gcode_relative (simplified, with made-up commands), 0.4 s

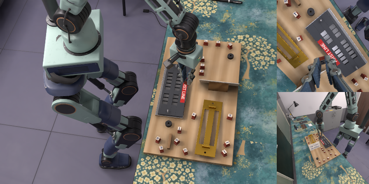R 414 -188 146, 1 0 -100, -79 61 -1, 13. Camera 319 -952 1270, -6 54 -84, 99 -5 -11

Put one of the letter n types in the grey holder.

G91 G1 X-44.9 Y-32.5 Z-52.7 A-0.2 B0.2 C19.2 S8.7
